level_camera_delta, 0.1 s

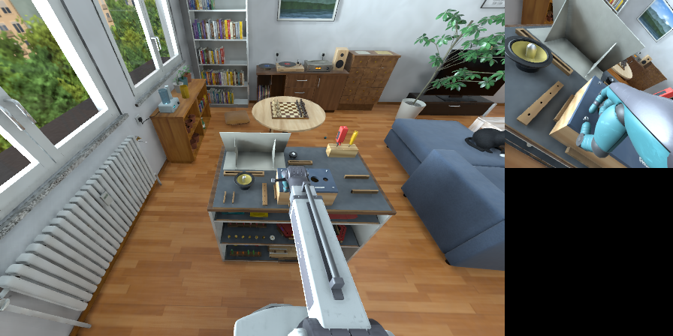R 168 734 633, 1 100 -1, 3 1 100, 4, tips 18 30 104, 18 65 105, 7 34 79, -9 31 73, -18 31 65. Base. Camera 879, 0 69 73, 100 0 0

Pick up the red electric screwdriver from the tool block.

R500499500500500500501t500499500i499500500m500501506r500500502l500500504
